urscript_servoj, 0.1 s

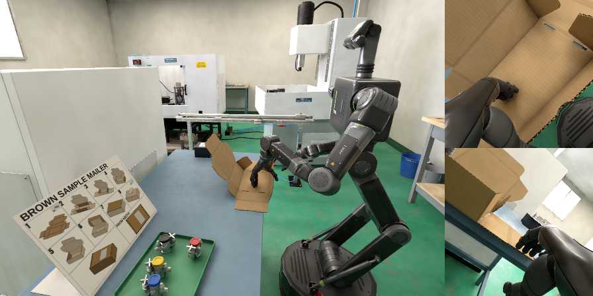R joints -39 8 -2 115 -41 -5 47, 303 -220 802, 58 2 -81, 81 3 58, 60, tips 15 10 124, 21 85 125, 4 85 126, -12 85 122, -28 86 110. L joints 27 18 -45 101 28 -95 36, 374 66 840, -41 3 -91, -88 22 41, 96, tips 16 8 123, 21 -106 124, 4 -104 124, -13 -107 122, -28 -104 102. Torso joints 377. Base. Camera 385 1133 1409, 18 -92 -34, -98 -19 -2
servoj([-0.6762, 0.1410, -0.0430, 2.0076, -0.7178, -0.0912, 0.8228]) # right
rq_move(95) # right
set_thumb([0.015, 0.010, 0.124]) # right
set_index([0.021, 0.085, 0.125]) # right
set_middle([0.004, 0.085, 0.126]) # right
set_ring([-0.012, 0.085, 0.122]) # right
set_little([-0.028, 0.086, 0.110]) # right
servoj([0.4774, 0.3144, -0.7786, 1.7674, 0.4953, -1.6575, 0.6242]) # left
rq_move(0) # left
set_thumb([0.016, 0.008, 0.123]) # left
set_index([0.021, -0.106, 0.124]) # left
set_middle([0.004, -0.104, 0.124]) # left
set_ring([-0.013, -0.107, 0.122]) # left
set_little([-0.028, -0.104, 0.102]) # left
set_torso([0.377])
set_base([0.000, 0.000, 0.0000])

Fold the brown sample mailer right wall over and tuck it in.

servoj([-0.6408, 0.0072, 0.0391, 1.8704, -0.7654, 0.0583, 0.7836]) # right
rq_move(77) # right
set_thumb([0.015, 0.007, 0.124]) # right
set_index([0.021, 0.088, 0.125]) # right
set_middle([0.004, 0.088, 0.126]) # right
set_ring([-0.012, 0.088, 0.122]) # right
set_little([-0.028, 0.090, 0.109]) # right
servoj([0.4764, 0.3065, -0.7781, 1.7174, 0.5224, -1.6532, 0.6051]) # left
set_thumb([0.015, 0.007, 0.123]) # left
set_middle([0.005, -0.129, 0.119]) # left
